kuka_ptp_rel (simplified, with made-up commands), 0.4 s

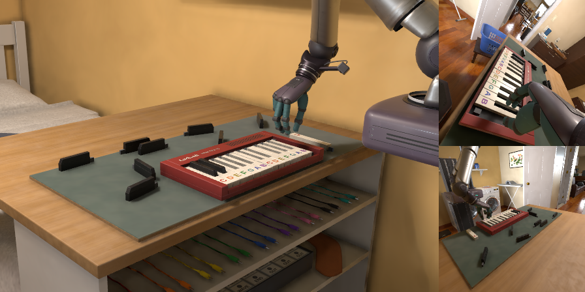R joints -13 50 -40 110 -104 -71 25, 444 -18 88, 1 0 -100, 17 99 0, 25, tips 15 27 125, 25 65 126, 7 68 126, -10 40 62, -22 39 58. Torso joints 726. Base. Camera -355 1107 496, 65 -69 -32, -72 -69 3

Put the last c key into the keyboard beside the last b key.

PTP_REL {A1 -1.12, A2 -4.17, A3 -1.76, A4 12.62, A5 22.82, A6 12.62, A7 10.40}
GRIP(33.4)
SET_index({index_x -0.4, index_y 2.8, index_z -1.3})
SET_ring({ring_x 0.1, ring_y 0.7, ring_z 2.4})
SET_torso({t1 1.2})
